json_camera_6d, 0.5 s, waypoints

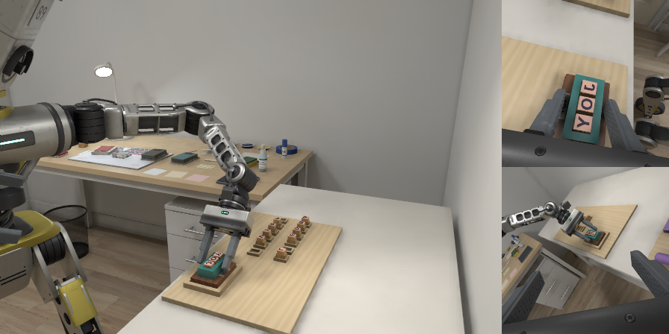R -361 60 592, 74 24 62, 37 63 -68, 110. L -81 208 861, -28 87 -41, -92 -11 39, 50. Base. Camera 508, -1 -95 -30
{"right": {"position": [-0.361, 0.060, 0.592], "rotation": [0.555, -0.742, -0.376, 0.374, 0.626, -0.684], "gripper": 0.110}, "left": {"position": [-0.081, 0.208, 0.861], "rotation": [-0.290, -0.482, -0.827, -0.915, -0.113, 0.387], "gripper": 0.050}, "base": [0.000, 0.000, 0.000]}

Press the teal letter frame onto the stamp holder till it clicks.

{"right": {"position": [-0.361, 0.060, 0.592], "rotation": [0.555, -0.742, -0.376, 0.374, 0.626, -0.684], "gripper": 0.110}, "left": {"position": [-0.079, 0.166, 0.855], "rotation": [-0.290, -0.482, -0.827, -0.915, -0.113, 0.387], "gripper": 0.050}, "base": [0.000, 0.000, 0.000]}
